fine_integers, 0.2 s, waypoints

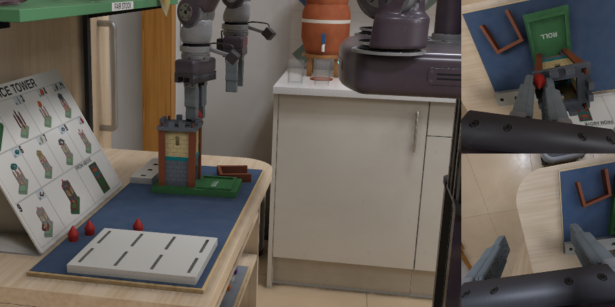R 419 -256 209, 0 0 -100, -3 100 0, 94. L 464 -16 175, 0 -1 -100, 34 94 -1, 17. Base. Camera 112 1452 467, 18 -95 -25, -98 -19 2
41943,-25619,20887,538,-31374,13,9400,46356,-1606,17528,-5344,-30946,119,1718,0,0,0

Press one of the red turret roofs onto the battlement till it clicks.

41963,-25553,20894,619,-31364,75,9400,46218,-1499,16822,-5353,-30958,11,26,-11,61,-5
